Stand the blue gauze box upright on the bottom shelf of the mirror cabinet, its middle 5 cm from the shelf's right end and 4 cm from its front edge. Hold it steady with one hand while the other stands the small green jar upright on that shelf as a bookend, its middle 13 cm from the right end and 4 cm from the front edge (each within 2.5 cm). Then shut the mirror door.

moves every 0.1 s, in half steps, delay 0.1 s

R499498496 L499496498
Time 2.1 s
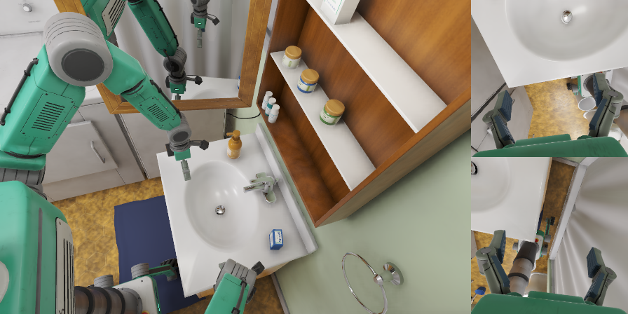C558 R514711267500600500532500405116e487590221 L470711371500600500532500405116e434581355

B499503506
B496509521
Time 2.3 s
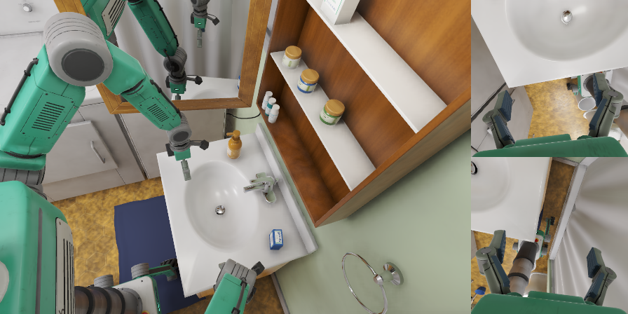C558 R514711267500600500532500405116e487590222 L469711372500600500532500405116e433581356

R496496501 B492516537
B491520544
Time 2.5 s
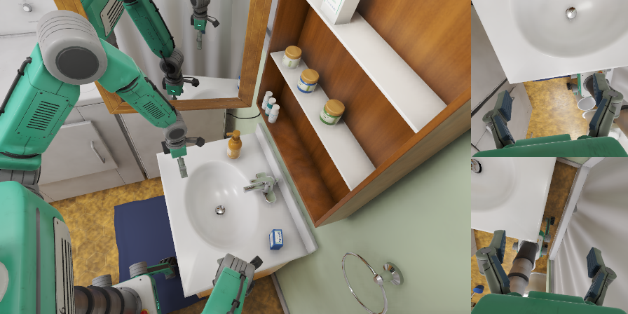C558 R511711275499600501538501407116e486590229 L461711377499600501537501407116e424581360

B492519539
B495512525
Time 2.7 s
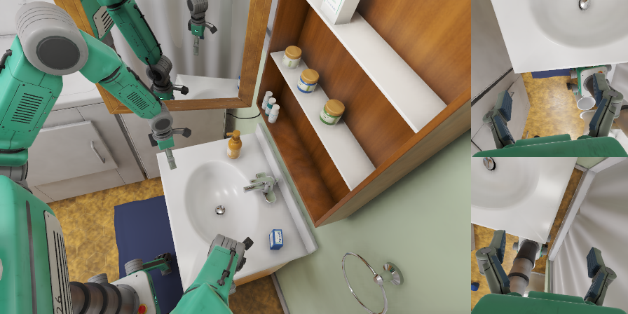C558 R505711287500600500543500410116e484590239 L449711386500600500543500410116e414581366

hold
L508492485
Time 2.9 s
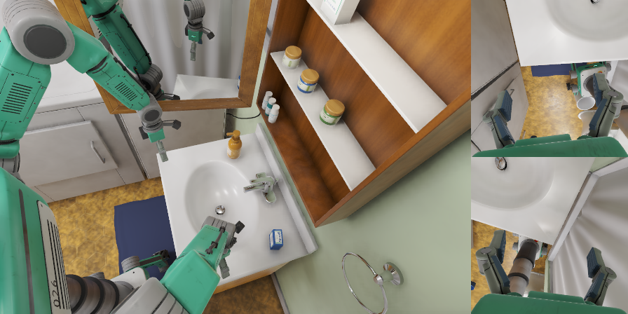C558 R502711292501600499545499411116e483590241 L445712390501600499545499411116e412581367

hold
hold
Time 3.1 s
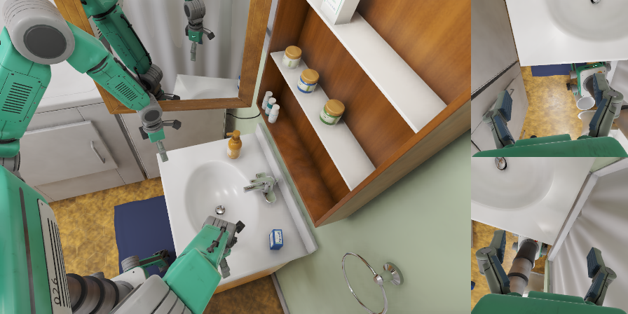C558 R504711290500600500545500411116e484590240 L446711387500600500545500411116e413581365

hold
hold
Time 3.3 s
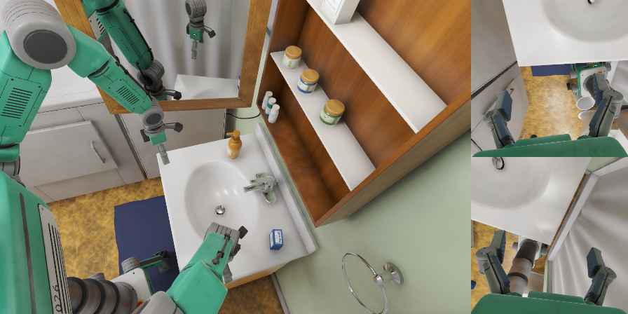C558 R505711288500600500545500410116e484590240 L447710386500600500545500410116e413581365

hold
hold
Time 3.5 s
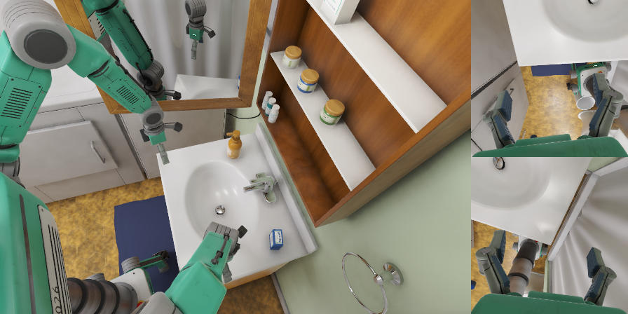C558 R504711289500600500545500411116e484590240 L447711387500600500545500411116e413581365

hold
hold
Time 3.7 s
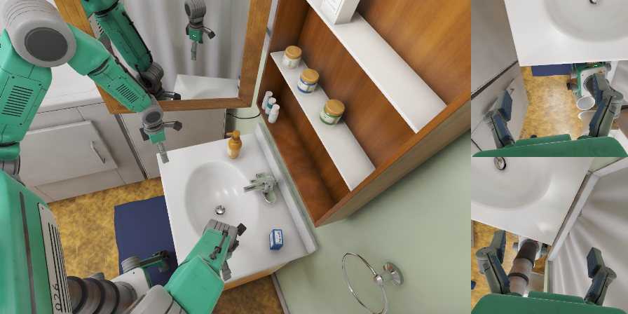C558 R504711290500600500545500411116e483590241 L446711388500600500545500411116e412581366

Re514508491
Re531516478
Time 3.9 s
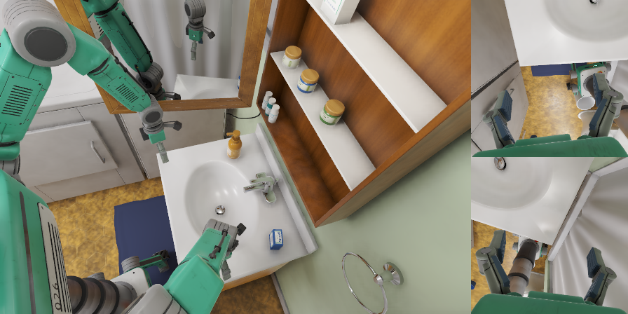C558 R504711290500600500545500411116e483590241 L446711388500600500545500411116e412581366

R499498496e542524468
Re545528465
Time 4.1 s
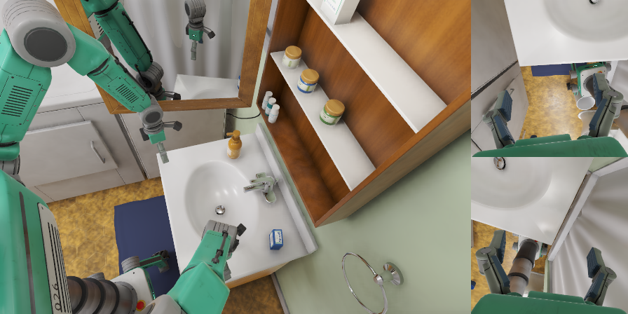C558 R504711290500600500545500411116e488592236 L446711387500600500545500410116e412581366

Re547532462
Re547536462
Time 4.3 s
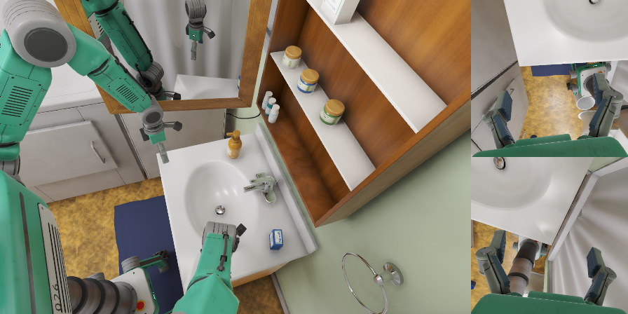C558 R504711290500600500545500411116e493595232 L446711387500600500545500410116e412581366

R499498498500500500476e543540465 L501494497499500498462
R509502503503502495500e523528486 L522474491502502493500
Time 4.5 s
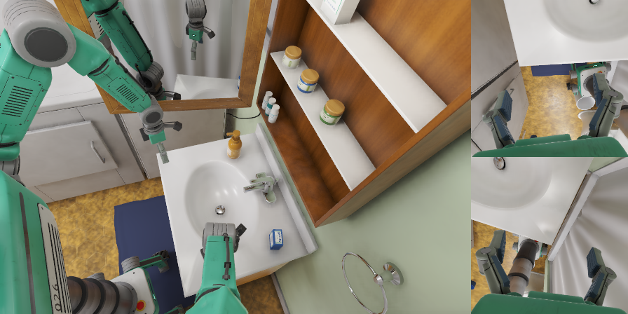C558 R504711290500600500545500411116e496596230 L446711387500600500545500411116e412581366

R520508508503506491500e502512512 L545450483506506486500
R523510512504508486500e492504528 L558434479506508479500
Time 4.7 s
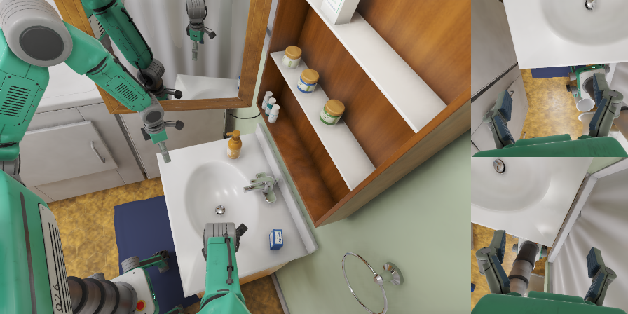C558 R507712291503600501543499410114e498599229 L452706386505600501543499410116e410578363

R527512512503508484500 L566426477505508475500
R530514516503510484500 L570424476505508475500
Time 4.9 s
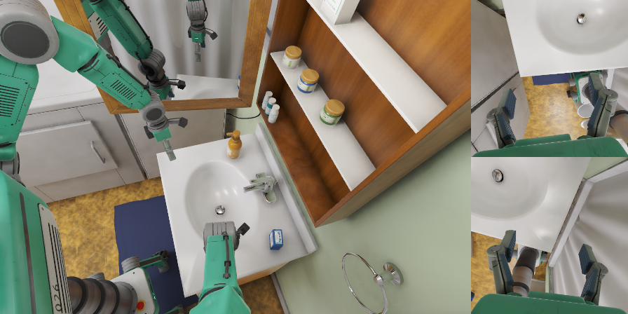C558 R509713292508600502540498409092e497599230 L457700384512599503540498409097e408576362

R533514517505510482500 L570426477507508477500
R533514517505510482500 L570426477507508475500
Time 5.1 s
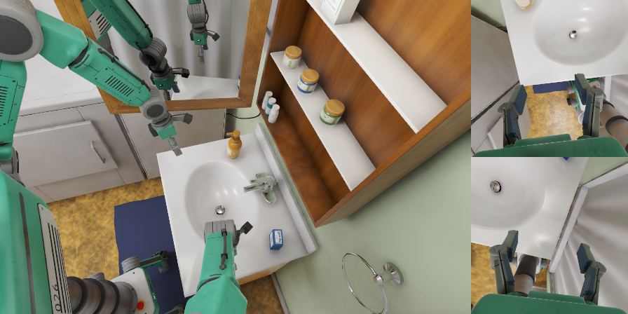C558 R513716295516599503536497407092e494599237 L467690381523597505537496407078e404571357

R533514517505510482500 L570424476505508475500
R532514515505510482500e482514542 L570424476505508475500
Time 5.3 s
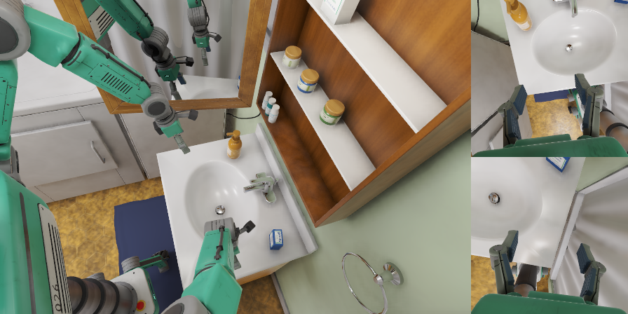C558 R517718297522597503532496405092e491600242 L475682379532594506533495406078e401569355

R533514517505510482500e488518535 L570426476505508475500
R533514517505510482500e487520538 L570424476507508475500
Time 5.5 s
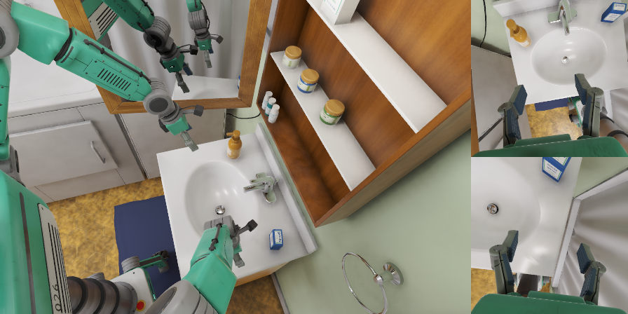C558 R521720299529596504528495404092e490601246 L483674376541591507530494405078e399568354

R535514516505510482500 L570424476507508475500
R532514515505508482500 L570424476507508475500
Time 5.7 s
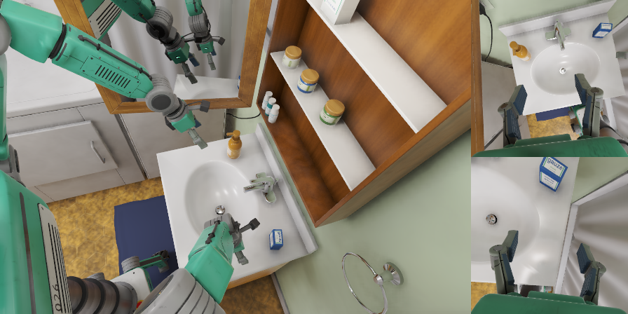C558 R525722301535593504524495403092e487603250 L491666374550586508526494404078e398567352

R532514515505508482500e487528538 L570424476507508475500
R532514515505510482500e500534525 L570424476505508475500
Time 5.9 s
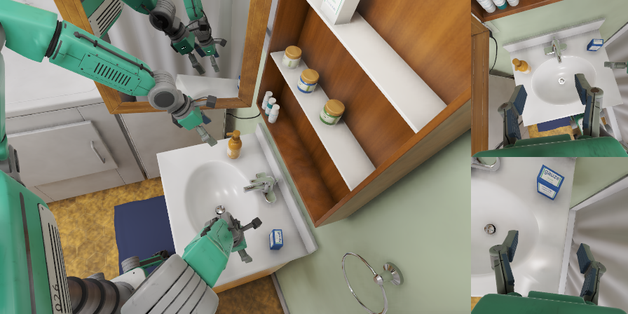C558 R529724303542591504520495402092e485605255 L499658372558581509523494403078e398566350

R534514514505510482500e506538519 L569424474505508477500
R532514515505510482500e510542518 L571424473507508475500
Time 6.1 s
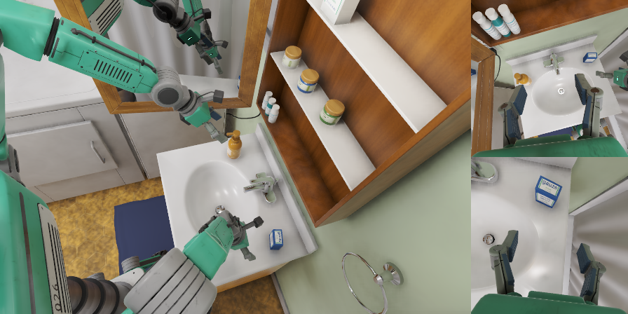C558 R533725305548588504516495401092e486609257 L506650369565576508519494402078e398566349

R532514515505510482500e512542513 L569422474507508475500
R533514517505510482500e512546513 L569424474507508475500
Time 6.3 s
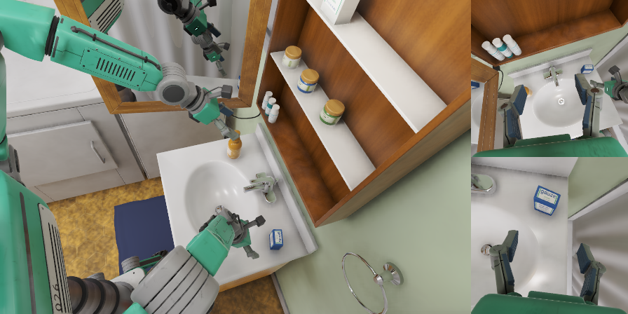C558 R535727307552585503513496401092e486611258 L513644367570571508517494402078e399566349

R533514517505510482500e515548508 L570424476507508475500
R530512516505508484500e517550507 L570424476507508475500
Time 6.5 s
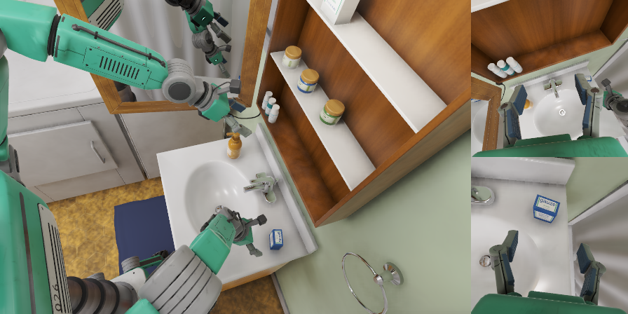C558 R540729309559581502508497400092e488618259 L522633364578562507513496401078e402567348

R530512514505508484500e518550503 L567424474507508475500
R526510510503508484500e519552500 L564426475505508475500
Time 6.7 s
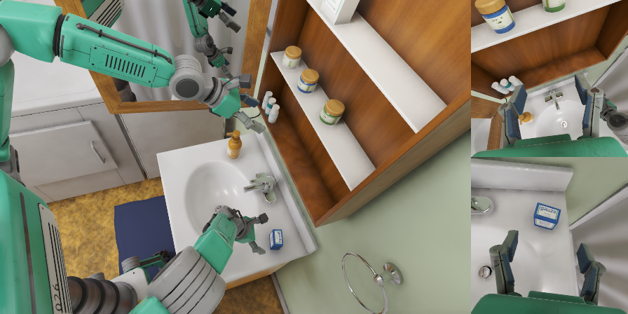C558 R543730311563578502505498400092e489620260 L528627362582557507510497401078e403568348

R522510510502508487500e516550499 L562428476505508477500
R520506508503506489500e513542500 L553440481507506481500
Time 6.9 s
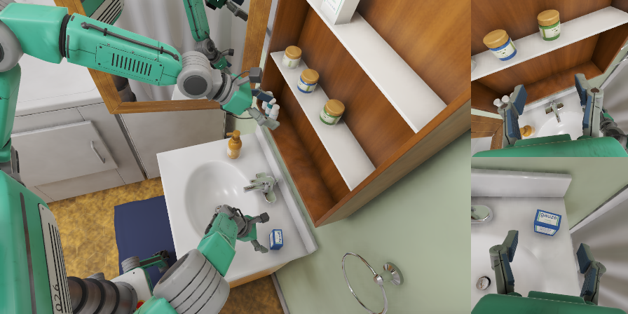C558 R546732313568574500501499400092e492628260 L537618360588547505506498400078e407571348

R514504506503504491500e509534501 L539452483503504484500
R507502502 L520472489501502489500
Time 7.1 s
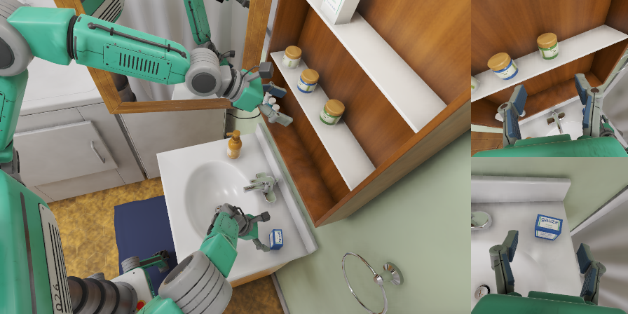C558 R548733313570572499499499400092e492630260 L542614358590544504505500400078e408571348

L503490495501502496500
L497496497
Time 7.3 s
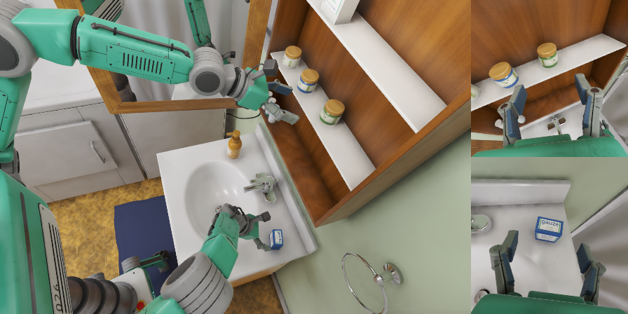C558 R549734314571571499499500400092e493632260 L543612358591541503504500400078e410572348

hold
hold
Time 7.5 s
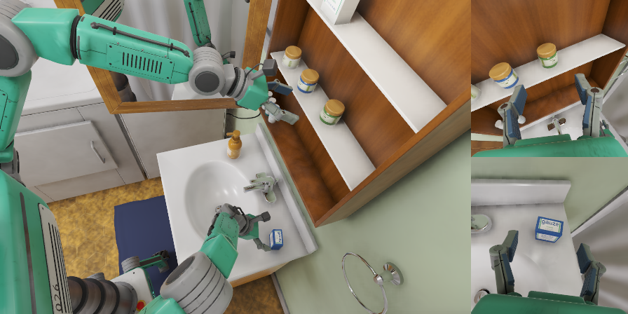C558 R549734314571571499499500400092e493631260 L543612358591541503504500400078e410572349

hold
R499494496 L496496495
L494494496
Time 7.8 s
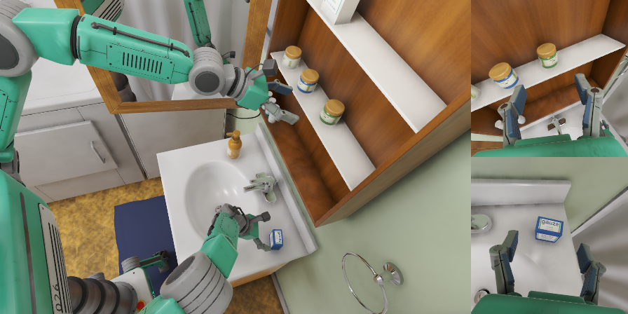C558 R549734314571571499499500400092e493631260 L543612358591541503504500400078e410572349

hold
R497496497
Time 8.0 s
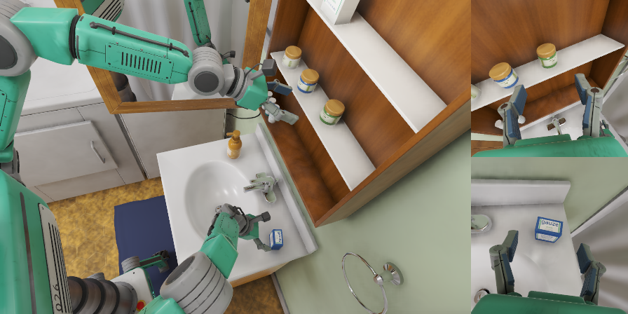C558 R549733314571571499499500400092e493631260 L543611357591541503504500400078e409572349

hold
hold
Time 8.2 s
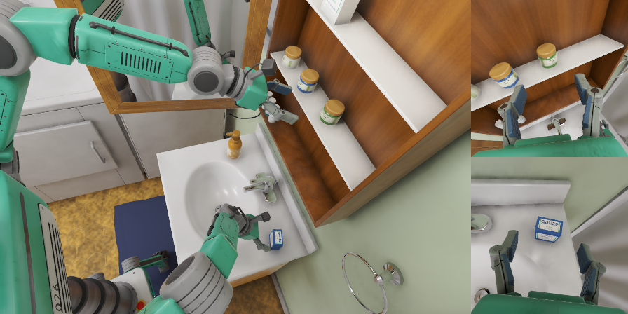C558 R548733314571571499499500400092e493631260 L543611357591541503504500400078e409572349

R512514498 L527502498500504500500
R525530498 L557508501500506500500
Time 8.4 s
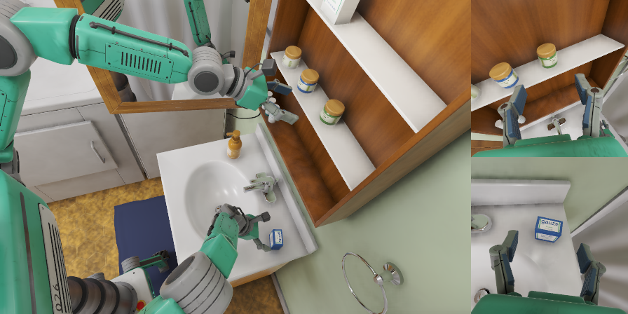C558 R549734313571571499499500400092e493632260 L545611357591540502502500400078e412574350

R531540498500502500500 L577516505500508500500
R533538498 L578516502502508499500
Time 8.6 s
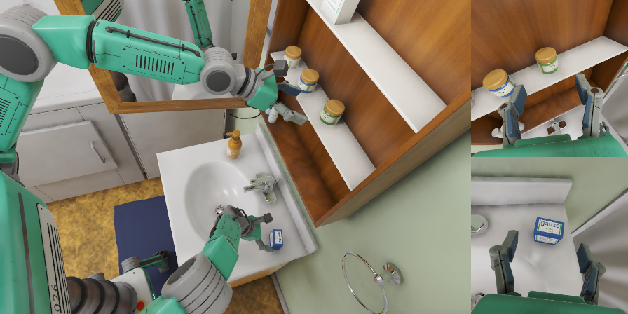C558 R553739314571571499498500400092e494638260 L554613358591541499499500400078e419580352

R530536497 L565510500502506499500
R528532497 L551504496
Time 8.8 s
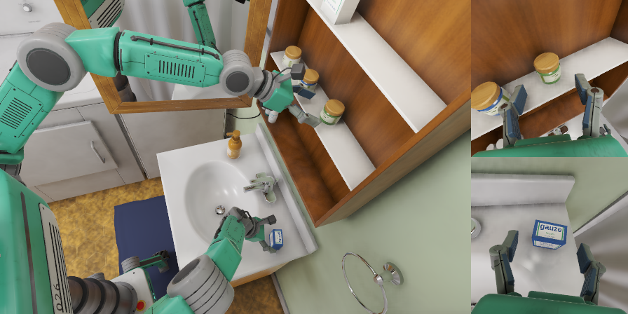C558 R557744314571571498498500400092e494644260 L562615359591541497497500400078e427588353

R525530498 L544502494499502498500
R522528497 L540504494
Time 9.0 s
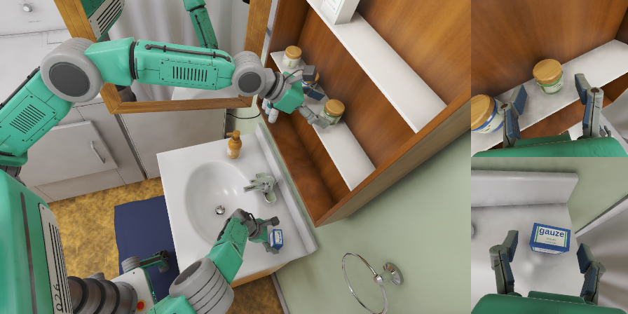C558 R560747314571571498498500400092e494649260 L567616359591541497496500400078e432594352

R512514498 L524502497
R501502497 L505498496
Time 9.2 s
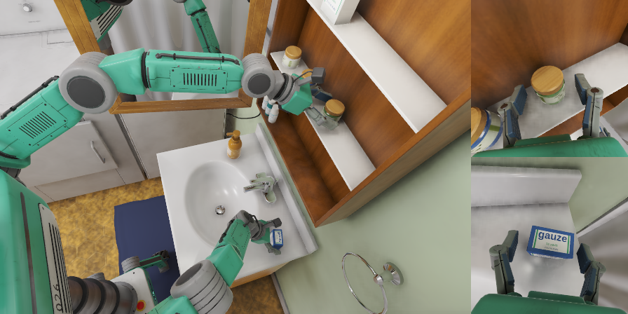C558 R562750314571571498498500400092e494652260 L571617358591541496496500400078e436599351

hold
R495494497
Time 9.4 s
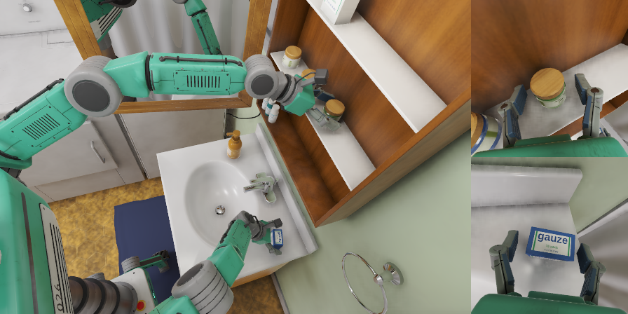C558 R562750314571571499498500400092e494652260 L571617358591541496496500400078e436599351

hold
hold
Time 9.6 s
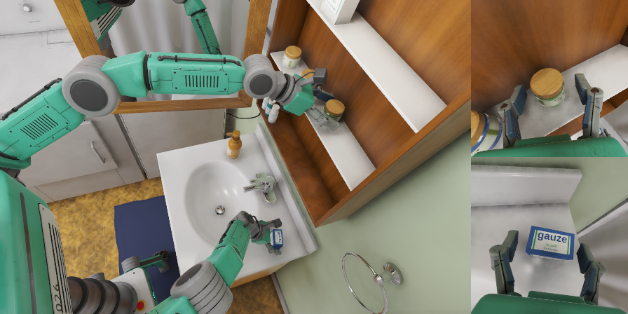C558 R562750314571571499498500400092e494652260 L571616358591541496496500400078e436599351

R498496501 L496500499
L494498500
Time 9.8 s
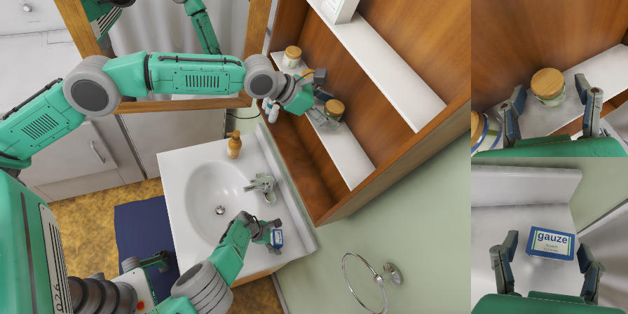C558 R562750314571571499498500400092e494652260 L571617358591541496496500400078e436599351

hold
hold
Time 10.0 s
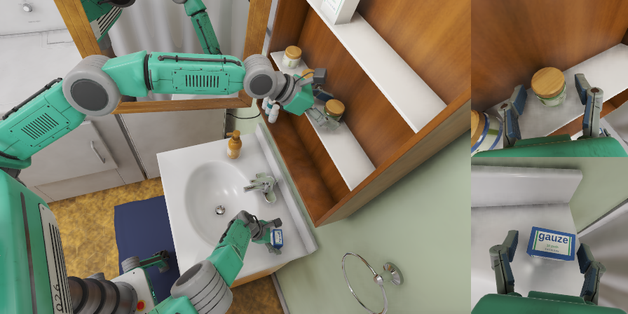C558 R562750314571571499498500400092e494652260 L571617359591541496496500400078e436599351

hold
R497496497500500500460 L494498496500500500460
R497496497500500500460
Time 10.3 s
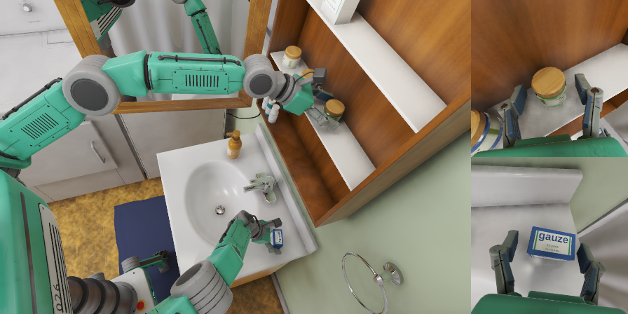C558 R562750314571571499498500400092e494652260 L571617359591541496496500400078e436599351

R497496499502500499460
hold
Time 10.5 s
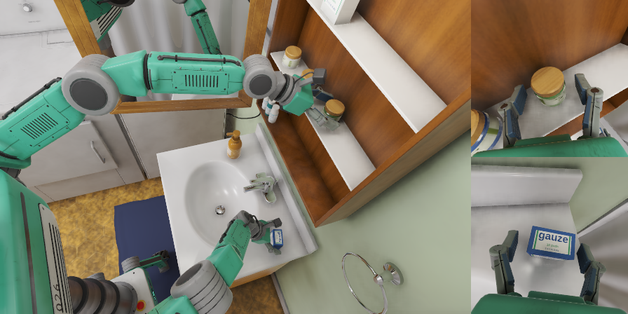C558 R562750314571571499498500400092e494652260 L571617358591541496496500400078e436599351

hold
hold
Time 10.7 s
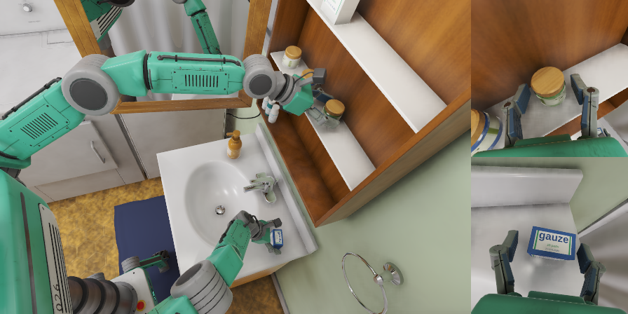C558 R562750314571571499498501400089e494652260 L571617359591541496496500400056e436599351

R497496497500500500469
hold
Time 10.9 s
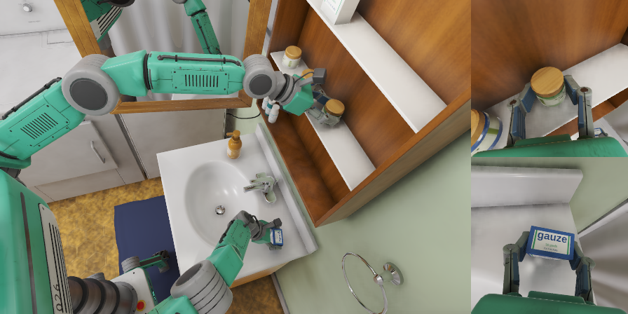C558 R562750314571571499498500400058e494652260 L571617358591541496496500400047e436599351

hold
hold
R499496496500500500490
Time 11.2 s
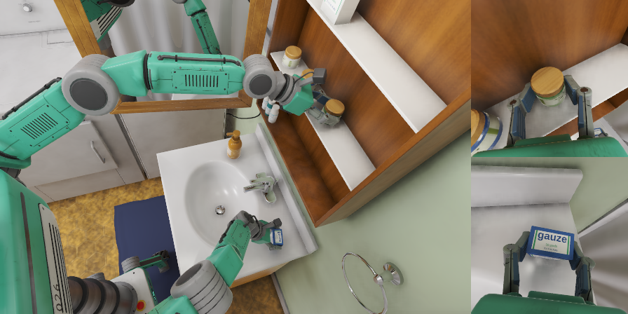C558 R562750314571571499498501400058e494652260 L571617358591541496496500400047e436599351

hold
hold
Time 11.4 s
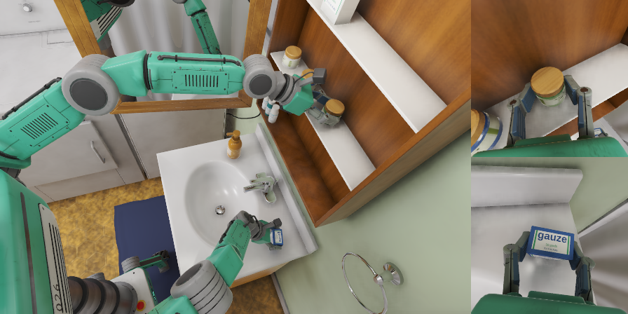C558 R562750314571571499498501400058e494652260 L571617358591541496496500400047e436599351

R497496499
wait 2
R495478497 L489492497
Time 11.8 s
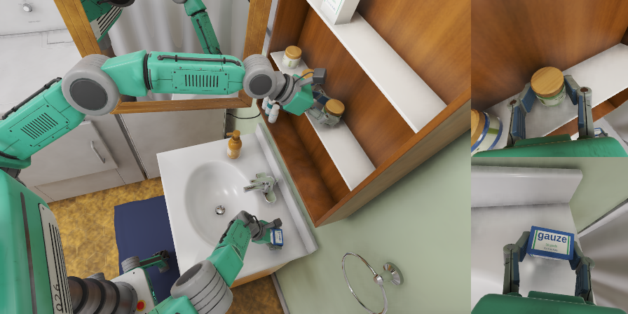C558 R562750314571571499498500400058e494652260 L571617358591541496496500400047e436599351

R488448495e509460495 L473482496
R482420495500496500500e509428489 L450476495502498499500
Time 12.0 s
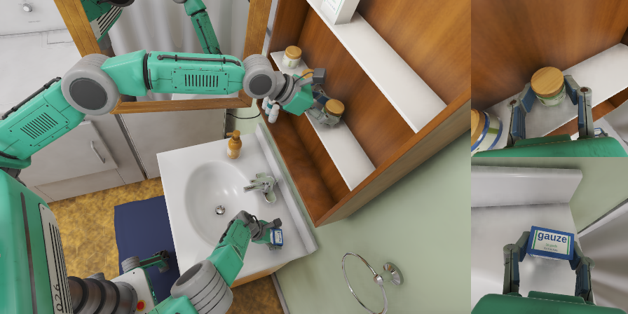C558 R562749314571571499498500400058e494651260 L570617358591541496496500400047e435598352

R473408496500492500500e506416486 L425482490502494499500
R467400496500490500500e501410483 L407490486500492500500
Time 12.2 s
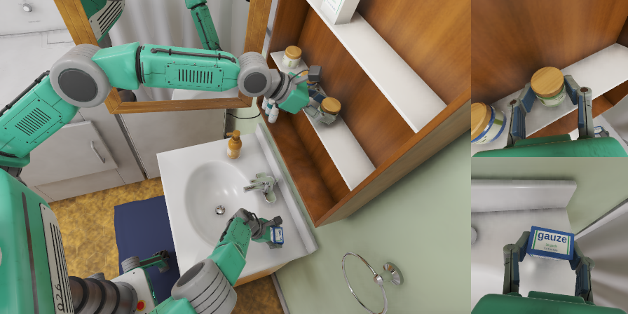C558 R560738314571570501501501400058e495636258 L564614358591540498498501400047e426586352

R463400497498488501500e494412481 L398500484499494503500
R466398500498486501500e490412476 L410520487501496502500
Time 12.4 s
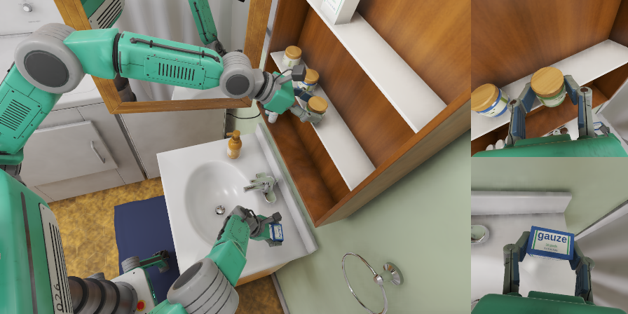C558 R556727314571570504505501400058e494625256 L553614357592540501500500400047e416577350

R466400500500486500500e489418472 L432558486501500502500
R475398500500486500500 L460584487500506500500
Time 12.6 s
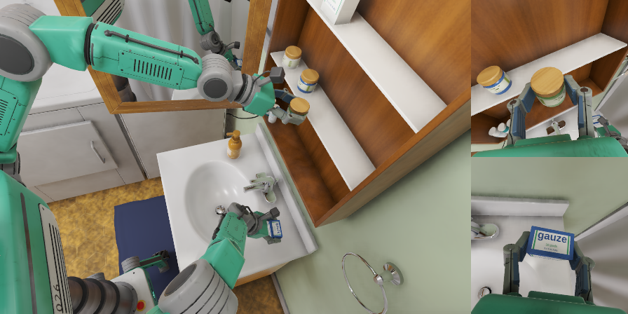C558 R552716314571570508511500401058e493615252 L544618355592540502502501400047e411573350

R482400502501488502500 L484600490500510500500
R490396503501490502500 L497604490498510501500
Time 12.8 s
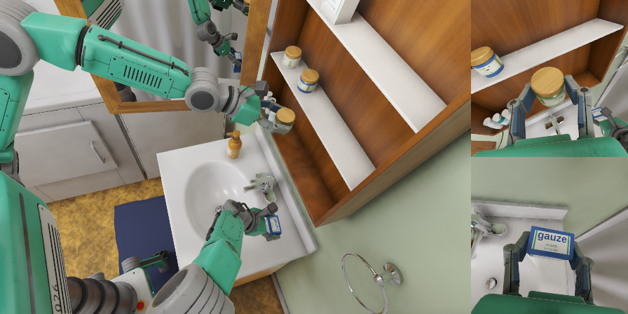C558 R549705314570570512516500401058e491606249 L540628354592540499499501400047e412576355

R497394503498490501500e490444461 L498602488498512501500
R501392502500492500500e494454460 L494598489500512500500
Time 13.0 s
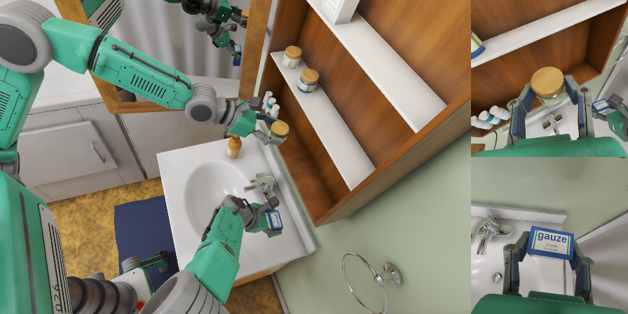C558 R549697314570570514519501402058e489602247 L540637354591540496496500400047e413578357

R507394502500494500500e494462462 L494596489500510500500
R511398503500494500500e495470466 L494586489500510500500
